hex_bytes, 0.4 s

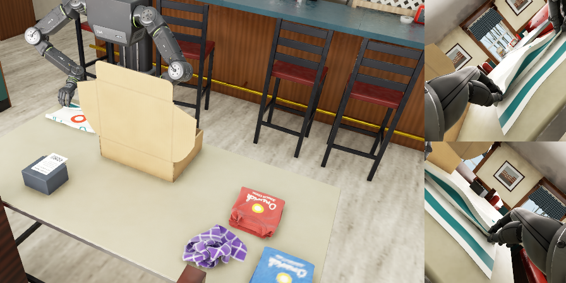R -653 1012 1658, -7 85 -53, -12 -53 -84, 0, tips 14 35 106, 20 45 106, 2 41 105, -11 40 103, -24 41 92. L -434 1009 1578, -34 85 -41, 54 53 65, 0, tips 13 -35 105, 18 -41 105, 4 -41 106, -11 -40 102, -24 -42 92. Base. Camera 1031, 5 58 82, 100 -9 0

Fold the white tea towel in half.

8008008008008008009767F46C18167FA8FF8128098C58008098A07EE80D89B7FB7FF7FE80480080080088E7DE9E28828066878287FE6FA80380C7727F78187627FA800800800
